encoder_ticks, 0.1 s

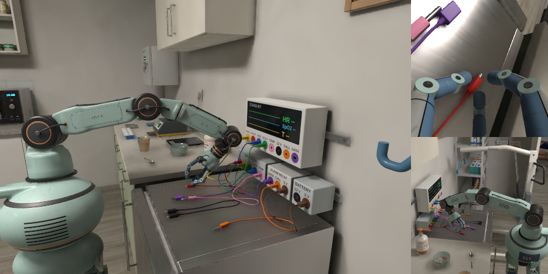R joints 103 74 45 13 104 -114, -124 -523 43, 27 59 -76, 94 -1 33, 26, tips 0 -21 146, 18 10 146, -18 11 146. Torso joints 281. Base. Camera -1089 -197 483, 90 -36 -24, -37 -93 0
3225,2886,2564,2196,3226,756,26,0,-21,146,18,10,146,-18,11,146,281,0,0,2048

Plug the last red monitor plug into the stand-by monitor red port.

3206,2915,2523,2191,3247,749,22,0,-22,146,17,10,147,-18,11,147,281,0,0,2048
